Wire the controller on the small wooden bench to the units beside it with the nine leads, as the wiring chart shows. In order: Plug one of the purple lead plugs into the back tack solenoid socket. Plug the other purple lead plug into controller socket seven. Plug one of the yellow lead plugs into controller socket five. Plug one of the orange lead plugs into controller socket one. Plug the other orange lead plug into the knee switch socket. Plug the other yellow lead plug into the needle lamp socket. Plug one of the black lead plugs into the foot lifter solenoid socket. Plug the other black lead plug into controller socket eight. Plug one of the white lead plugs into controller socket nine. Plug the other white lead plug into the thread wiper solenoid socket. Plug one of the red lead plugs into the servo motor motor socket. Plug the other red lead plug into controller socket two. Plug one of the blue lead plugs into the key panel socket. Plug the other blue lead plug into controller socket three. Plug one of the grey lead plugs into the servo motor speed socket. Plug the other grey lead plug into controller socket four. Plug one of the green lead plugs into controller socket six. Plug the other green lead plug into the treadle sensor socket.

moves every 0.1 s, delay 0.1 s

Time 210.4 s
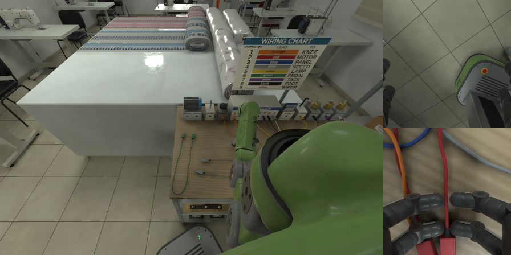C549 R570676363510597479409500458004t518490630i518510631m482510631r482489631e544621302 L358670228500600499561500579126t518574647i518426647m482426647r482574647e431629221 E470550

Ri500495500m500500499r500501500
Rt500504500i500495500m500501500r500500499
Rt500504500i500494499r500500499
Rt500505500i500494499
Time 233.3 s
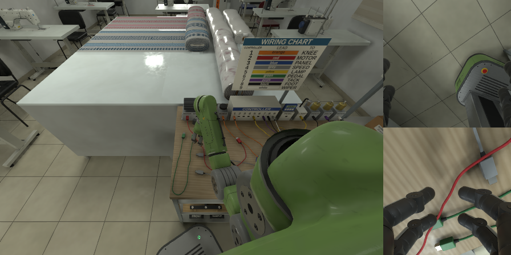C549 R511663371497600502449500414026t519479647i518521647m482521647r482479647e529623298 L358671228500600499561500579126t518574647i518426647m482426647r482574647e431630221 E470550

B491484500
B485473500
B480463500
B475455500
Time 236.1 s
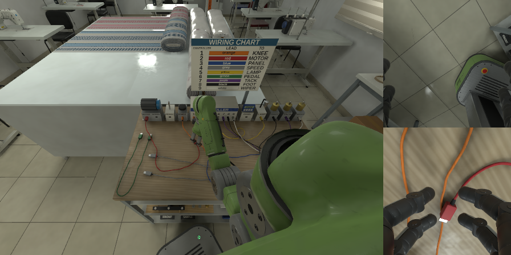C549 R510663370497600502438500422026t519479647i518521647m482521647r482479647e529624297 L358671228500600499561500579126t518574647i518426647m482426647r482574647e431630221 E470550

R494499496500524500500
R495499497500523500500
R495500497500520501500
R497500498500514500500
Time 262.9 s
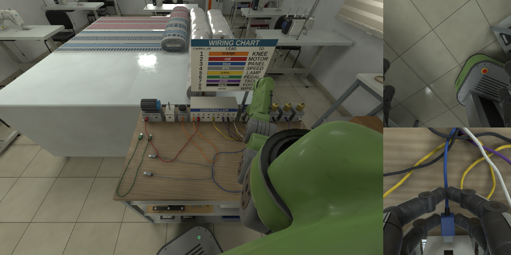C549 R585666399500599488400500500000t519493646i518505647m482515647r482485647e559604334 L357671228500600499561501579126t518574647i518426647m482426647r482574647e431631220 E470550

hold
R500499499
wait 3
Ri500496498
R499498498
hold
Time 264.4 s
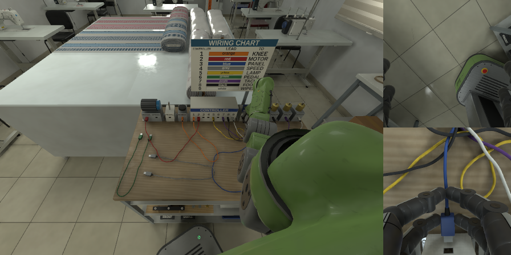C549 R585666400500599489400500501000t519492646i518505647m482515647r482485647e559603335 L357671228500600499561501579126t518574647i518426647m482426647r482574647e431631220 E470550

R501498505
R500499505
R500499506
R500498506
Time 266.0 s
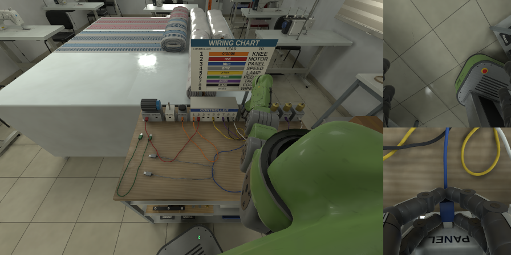C549 R586665410500600496400500500000t519492645i518505647m482515647r482485647e561598340 L358671228500600499561500579126t518574647i518426647m482426647r482574647e431631221 E470550

R500499494
R500499492
R500500491
hold
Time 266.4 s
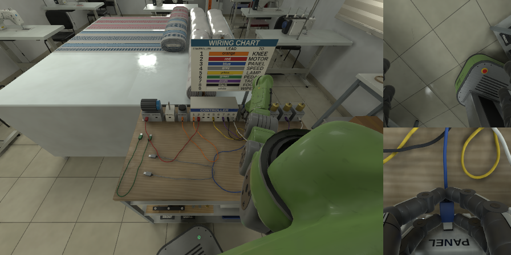C549 R585665408500600496400500500000t519492645i518505647m482515647r482485647e560601337 L357671228500600499561501579126t518574647i518426647m482426647r482574647e431631220 E470550

hold
R499498499
hold
hold
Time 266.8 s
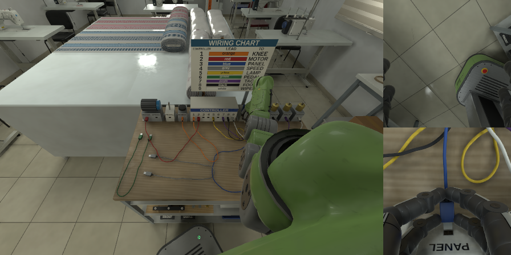C549 R585665407500600496400500500000t519492645i518505647m482515647r482485647e560602336 L357671228500600499561501579126t518574647i518426647m482426647r482574647e431631220 E470550

hold
R500499498
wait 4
R500499498
R500499497499500500500
R500499494498500500500
R499498492498500500500
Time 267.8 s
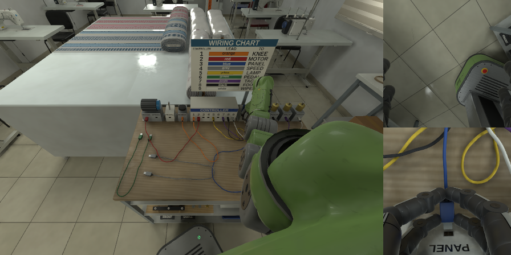C549 R586666406500600495400500500000t519492645i518505647m482515647r482485647e560602336 L358671228500600499561501579126t518574647i518426647m482426647r482574647e431631220 E470550

R500498491498500500500
R500499490497500500500
R500499491497500500500
R500499492498500500500
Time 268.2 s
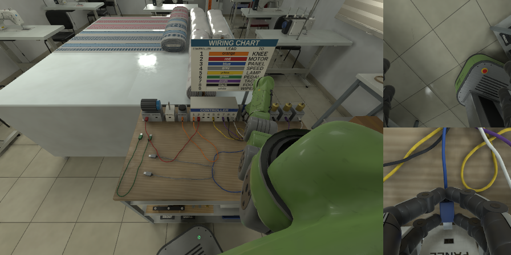C549 R586665403500600491400500501000t519492645i518505647m482515647r482485647e560603335 L358671228500600499561501579126t518574647i518426647m482426647r482574647e431631220 E470550

R499499494498500500500
R500499495
hold
hold
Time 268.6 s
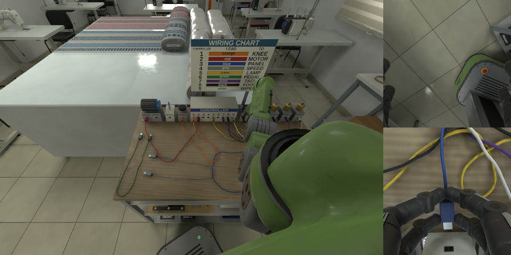C549 R586665400500599489400500500000t519492645i518505647m482515647r482485647e560603335 L357671228500600499561501579126t518574647i518426647m482426647r482574647e431631220 E470550

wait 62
Rt500503499
hold
hold
hold
hold
Rt500502499
hold
hold
hold
hold
hold
hold
hold
hold
hold
hold
hold
hold
hold
hold
hold
hold
hold
hold
hold
hold
hold
hold
hold
hold
hold
hold
hold
hold
hold
hold
hold
hold
hold
hold
hold
hold
hold
hold
hold
hold
hold
hold
hold
hold
hold
hold
hold
hold
hold
hold
hold
hold
hold
hold
hold
hold
hold
R500500499
R502502499t500502499
R504506499
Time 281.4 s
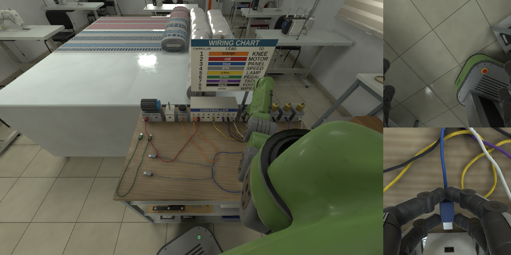C549 R586666400500599489400500500000t519492645i518505647m482515647r482485647e560603335 L358671228500600499561501579126t518574647i518426647m482426647r482574647e431631220 E470550

R505509499
R504510498
R504509499
R503507499
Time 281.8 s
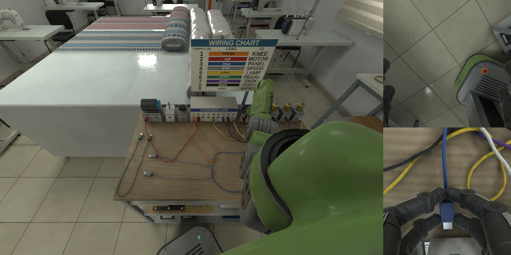C549 R587669400500599488400500500000t519492645i518505647m482515647r482485647e561603335 L357671228500600499561501579126t518574647i518426647m482426647r482574647e431631220 E470550

R501505499
hold
R500501499
hold
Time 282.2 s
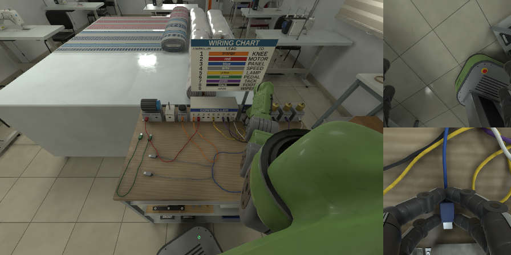C549 R588672400500599488400500500000t519492645i518505647m482515647r482485647e561603336 L357671228500600499561501579126t518574647i518426647m482426647r482574647e431631220 E470550

hold
hold
R499499498
hold
hold
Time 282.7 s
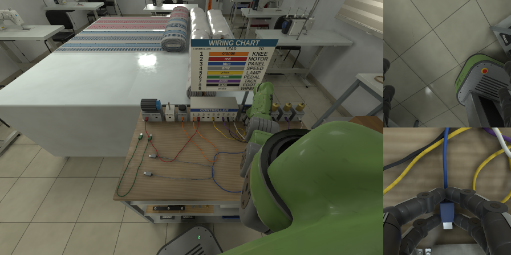C549 R588673400500599489400500500000t519492645i518505647m482515647r482485647e561603335 L357671228500600499561501579126t518574647i518426647m482426647r482574647e431631220 E470550

R500498499t500499500i500500499m500496498r500504498
Rt500491501i500511501m500500499r500500499
Rt500483501i500520501m500505500r500495500
Ri500519501m500505500r500494500
Rt500491500i500512500m500505500
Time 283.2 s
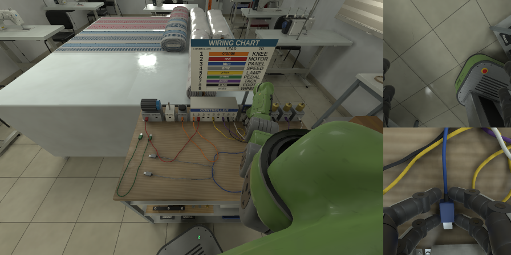C549 R588673400500599489400500500013t519484646i518513647m482517646r482484647e561603335 L357671228500600499561501579126t518574647i518426647m482426647r482574647e431631220 E470550

Rt500498500i500504499
Rt500501500m500501500r500499500
R500498498t500502500i500499500
R500496496502500500500i500499500
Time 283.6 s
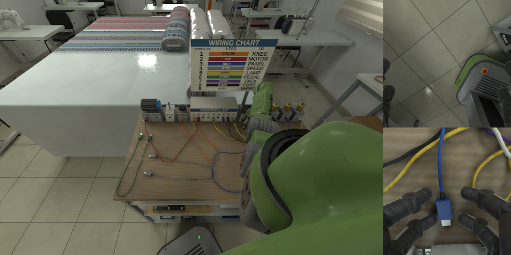C549 R588673400500599489400500500032t519476646i518524647m482521646r482479647e561603335 L357671228500600499561501579126t518574647i518426647m482426647r482574647e431631220 E470550

R500494494504500500500t500502500
R500494492505500500500i500499500
R500493491506500500500t500501501i500499500
R499494491505500500500
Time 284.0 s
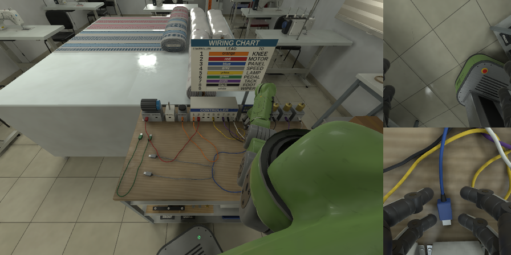C549 R588670398500600495400500500029t519478646i518523647m482521646r482479647e560609331 L358671228500600499561501579126t518574647i518426647m482426647r482574647e431631220 E470550

R499496493504500500500i500499500
R500497496t500501500i500498500
hold
R500499499i500499500
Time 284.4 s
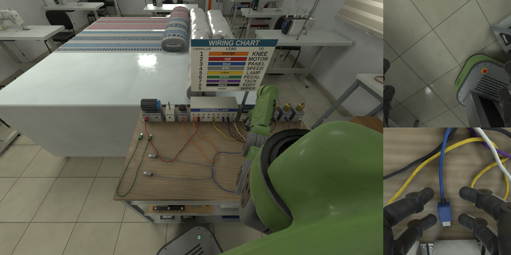C549 R588669397500600500400500500027t519478647i518522647m482521646r482479647e559614326 L357671228500600499561501579126t518574647i518426647m482426647r482574647e431631221 E470550

hold
hold
R500499498499498500500
R501499497498497500500
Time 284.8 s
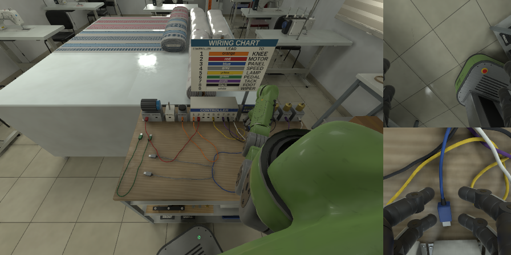C549 R588669396500600499400500500026t519479647i518521647m482521646r482479647e559613325 L357671228500600499561501579126t518574647i518426647m482426647r482574647e431631220 E470550

R502502497496496500500
R503505496496495500500
R502507496497496499500
R502508497498498499500
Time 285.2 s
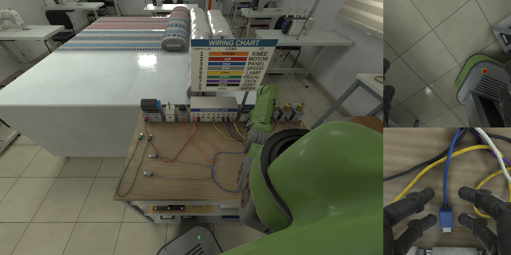C549 R589671395500600494400500493026t519479647i518521647m482521646r482479647e560611327 L357671228500600499561501579126t518574647i518426647m482426647r482574647e431631220 E470550

R501507498499499500500
R500503499
R500501499500500500500
hold
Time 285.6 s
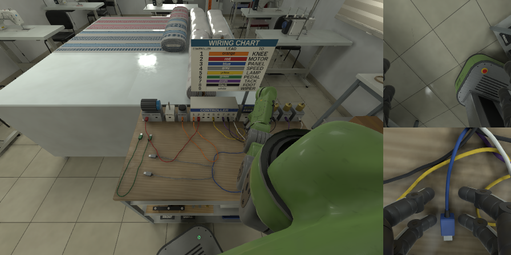C549 R590674395501600493400500492026t519479647i518521647m482521646r482479647e560611328 L357671228500600499561501579126t518574647i518426647m482426647r482574647e431631220 E470550

hold
Rt500501500i500498500m500499500r500501500
Rt500505500i500494500m500495500r500505500
hold
Rt500505500i500494500m500495500r500505500
Rt500505500i500494500m500495500r500505500
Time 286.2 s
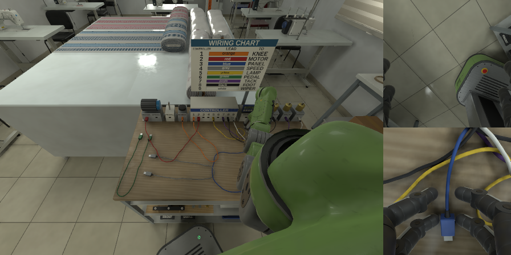C549 R590674395501600492400500492017t519483647i518516647m482517647r482483647e560611328 L357671228500600499561501579126t518574647i518426647m482426647r482574647e431631220 E470550

Rt500505500i500494500m500495500r500505500
Rt500505500i500494500m500499500r500501500
Rt500505500i500494499m500500499
Rt500505500i500494499m500500499
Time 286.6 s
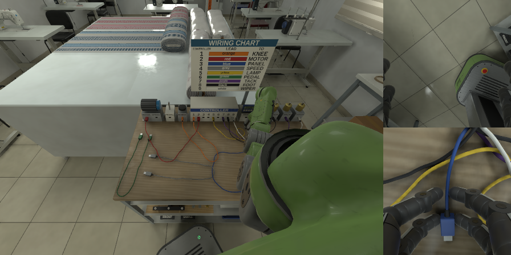C549 R590674395501600492400500492005t519489647i518510647m482516647r482484648e560611328 L357671228500600499561501579126t518574647i518426647m482426647r482574647e431631220 E470550

Rt500505500i500494500
Rt500506500
Rt500507499i500493499
Rt500506498i500492497m500495499r500506498
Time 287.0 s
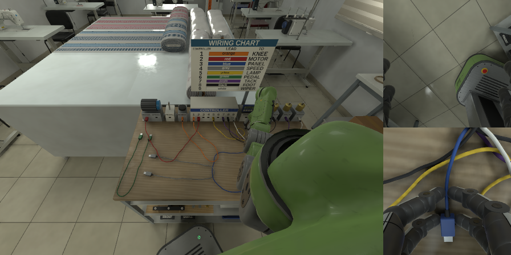C549 R590674395501600492400500492001t519491648i518508649m482516647r482484647e560611328 L357671228500600499561501579126t518574647i518426647m482426647r482574647e431631220 E470550

Rt500517491i500475487m500479491r500523490
Rt500527484i500462475m500465481r500536480
Rt500532479i500456467m500460474r500541473
Rm500460475r500540474
R499498499i500457468
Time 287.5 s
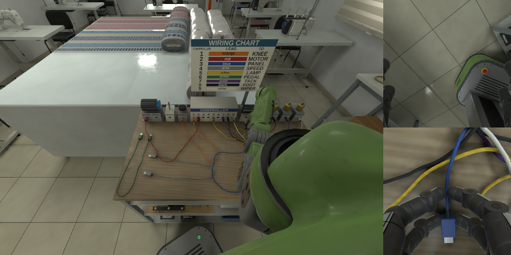C549 R590674395501600492400500492000t518492648i518507648m482514646r482487646e560611328 L357671228500600499561501579126t518574647i518426647m482426647r482574647e431631220 E470550

R499496499
R500493499
R499491499
R497489500501501500500
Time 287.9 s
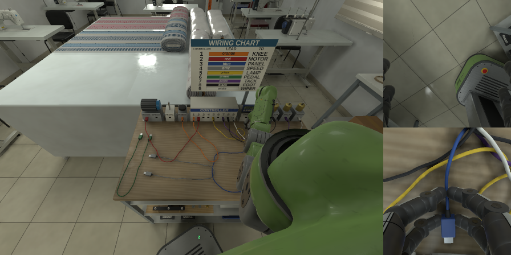C549 R590672395501600493400500492000t518492648i518507648m482514646r482487646e560611328 L357671228500600499561501579126t518574647i518426647m482426647r482574647e431631220 E470550

R495487502501503500500
R493488504501504500500
R492491507502504500500
R493494507502503501500
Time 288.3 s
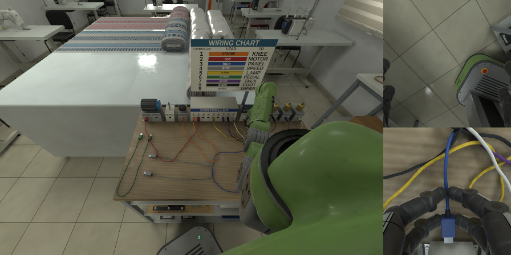C549 R587667397501600494400500496000t518492648i518507648m482514646r482487646e559610328 L357671228500600499561501579126t518574647i518426647m482426647r482574647e431631220 E470550

R495496506501502501500
R497497504
R499499502500501500500
R500499501
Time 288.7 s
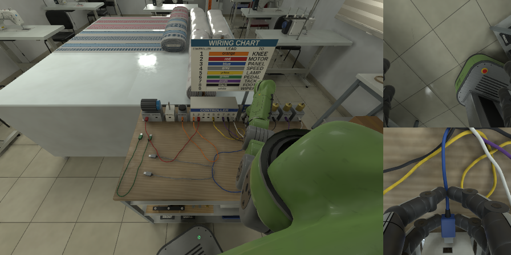C549 R585666399500600495400499499000t518492648i518507648m482514646r482487646e559609330 L357671228500600499561501579126t518574647i518426647m482426647r482574647e431631220 E470550

hold
hold
R500499500
R500499501
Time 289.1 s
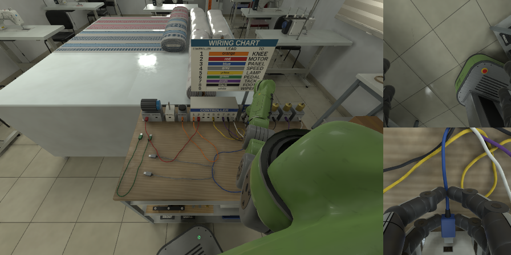C549 R585666400500600495400500500000t518492648i518507648m482514646r482487646e559608330 L357671228500600499561501579126t518574647i518426647m482426647r482574647e431631220 E470550

R500499502499500500500
R500499502
R500498503499500500500
R500499502
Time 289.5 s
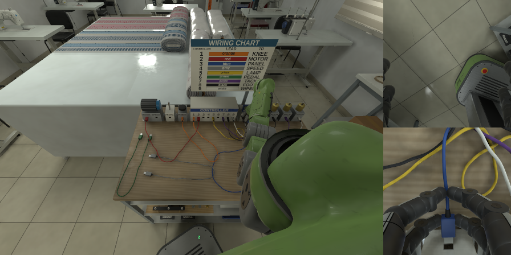C549 R585666401499600494400499500000t518492648i518507648m482514646r482487646e559607332 L357671228500600499561501579126t518574647i518426647m482426647r482574647e431631220 E470550

hold
hold
hold
R500499500
R500499502
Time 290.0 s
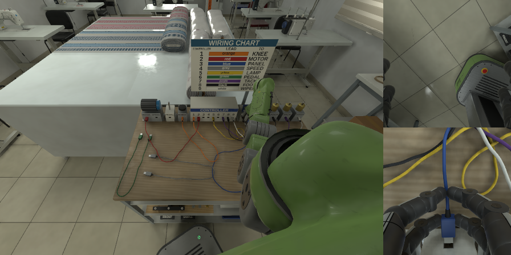C549 R586666402499600494400499500000t518492648i518507648m482514646r482487646e559605333 L358671228500600499561501579126t518574647i518426647m482426647r482574647e431631220 E470550

R500499504
R500499505
R500498505
R500498505501500500500
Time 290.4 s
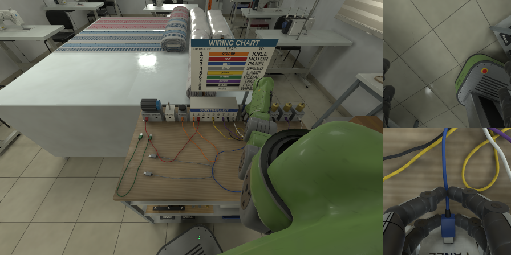C549 R586666404499600493400499500000t518492648i518507648m482514646r482487646e560603335 L357671228500600499561501579126t518574647i518426647m482426647r482574647e431631220 E470550

R500499505
R500498507502500499500
R500499507
R500497508
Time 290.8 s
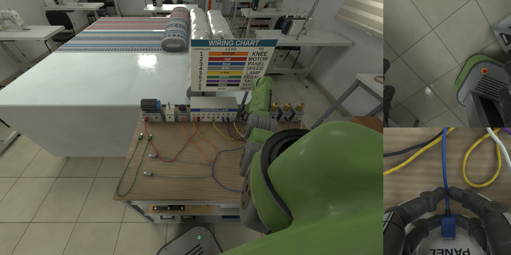C549 R586667407500600494400500500000t518492648i518507648m482514646r482487646e560601338 L357671228500600500561500579126t518574647i518426647m482426647r482574647e431631221 E470550

R500497509
R500498508
hold
R501498505
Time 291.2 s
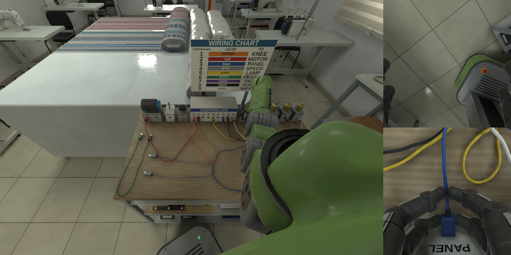C549 R586666408500600494400500500000t518492648i518507648m482514646r482487646e560599340 L357672229500600500561500579126t518574647i518426647m482426647r482574647e431631222 E470550

R501498503
R500498500
R500498498
R500498496
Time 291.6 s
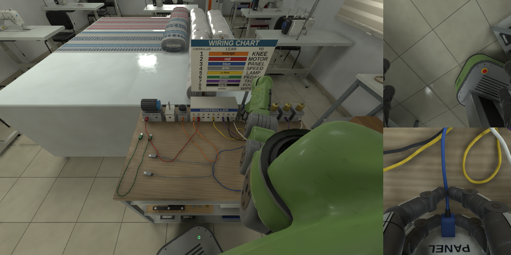C549 R586666407500600495400500500000t518492648i518507648m482514646r482487646e560600338 L357671228500600499561501579126t518574647i518426647m482426647r482574647e431631221 E470550

R500498496
hold
hold
Rt500528483i500461473m500464479r500536478
Rt500512491i500480487m500479490r500520489
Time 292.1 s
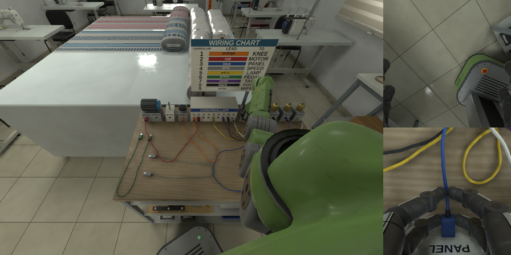C549 R586666406500600495400500500000t518492648i518507648m482514646r482487646e560602336 L357671228500600499561501579126t518574647i518426647m482426647r482574647e431631220 E470550

Rt500494498i500504497m500499499r500500499
Rt500487499i500514499m500506500r500492500
Rt500486500i500516500m500507500r500492500
R500499497i500513501m500507500r500492500
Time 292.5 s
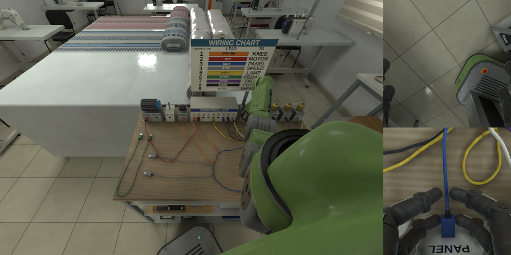C549 R586666406500600495400500500014t518484646i518514646m482517646r482483646e560602336 L358671228500600499561501579126t518574647i518426647m482426647r482574647e431631220 E470550

Rt500497500i500505500m500503500r500497500
Rt500501500i500500501
R500498499i500499500
R500495500m500499500
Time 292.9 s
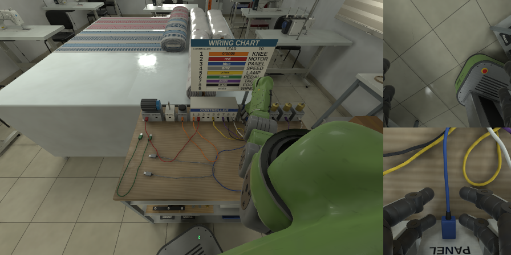C549 R586666406500600495400500500027t518478646i518522647m482522646r482478646e560602336 L357671228500600499561501579126t518574647i518426647m482426647r482574647e431631220 E470550

R500491498
R499486495
R500484489501502500500
R502483481501506501500
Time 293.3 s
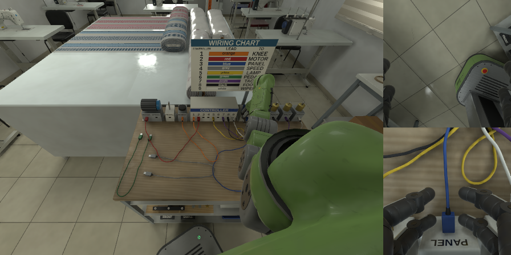C549 R586662405500600496400500500026t518479646i518521646m482521646r482478646e560602336 L358671228500600499561501579126t518574647i518426647m482426647r482574647e431631220 E470550

R505488471501511501500
R508493463501518502500
R511499457501524502500
R513503456502528502500
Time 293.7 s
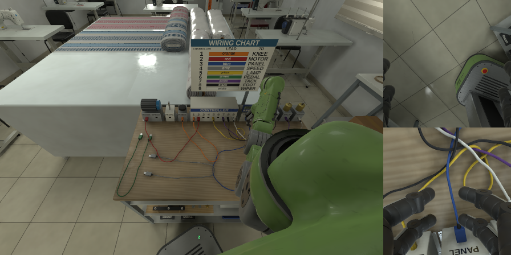C549 R588658392498600499402498521026t518479646i518521646m482521646r482478646e560610326 L358671228500600499561501579126t518574647i518426647m482426647r482574647e431631220 E470550

R514506456502531503500
R514506456502532503500
R514506457502531502500
R515506457502531502500
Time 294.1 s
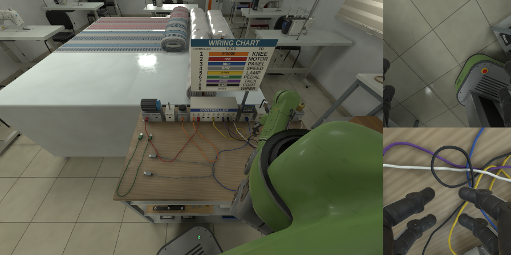C549 R594660374495600505422493562026t518479646i518521646m482521646r482478646e560621310 L357671228500600499561501579126t518574647i518426647m482426647r482574647e431631221 E470550

R516506457502531502500
R515506458502531501500
R515506461502530500500
R513505465502527500500
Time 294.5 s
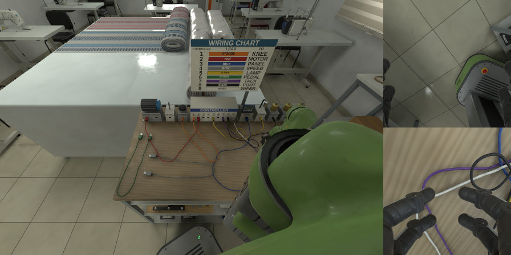C549 R601662356498599512458488590026t518479646i518521646m482521646r482478646e558629296 L357671228500600499561501579126t518574647i518426647m482426647r482574647e431631221 E470550

R510505473501520500500
R507503482501513500500
R504502490500508500500
R502501496
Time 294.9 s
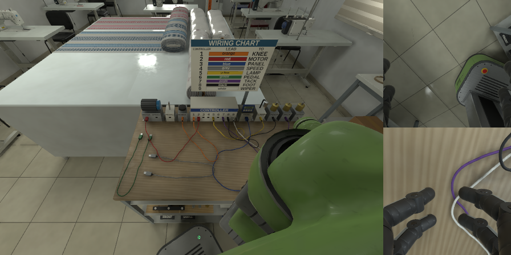C549 R605664346501599515484486598026t518479646i518521646m482521646r482478646e555634288 L357671228500600499561500579126t518574647i518426647m482426647r482574647e431631221 E470550

Re497493497
hold
hold
R500499499
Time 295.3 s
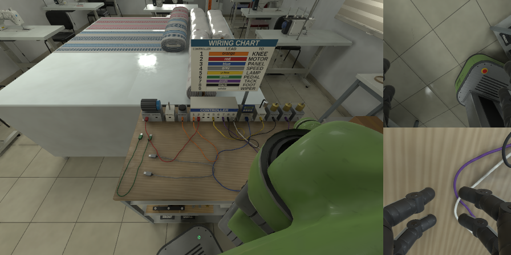C549 R605664346501599514486486598026t518479646i518521646m482521646r482478646e555633287 L357671228500600499561501579126t518574647i518426647m482426647r482574647e431631221 E470550

B499503500
B498511500
B496523500
B493536500
